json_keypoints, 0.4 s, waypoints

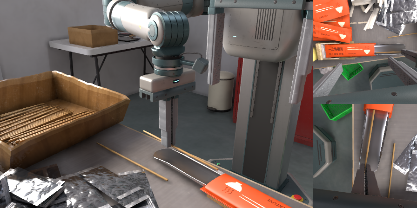R 640 52 39, 0 2 -100, 99 -12 0, 3. L 676 255 229, 0 0 -100, 0 -100 0, 128. Camera 1104 441 366, -69 -63 -36, -68 74 0
{"right": {"points": [639.5, 49.7, 159.4, 628.2, 53.2, 39.4, 651.5, 50.4, 39.4]}, "left": {"points": [676.4, 255.2, 348.7, 676.1, 181.1, 228.7, 676.2, 329.1, 228.6]}}

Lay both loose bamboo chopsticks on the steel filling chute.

{"right": {"points": [639.9, 51.1, 151.5, 630.6, 54.7, 31.4, 650.9, 52.2, 31.5]}, "left": {"points": [676.4, 255.2, 348.5, 676.3, 181.2, 228.5, 676.3, 329.2, 228.5]}}
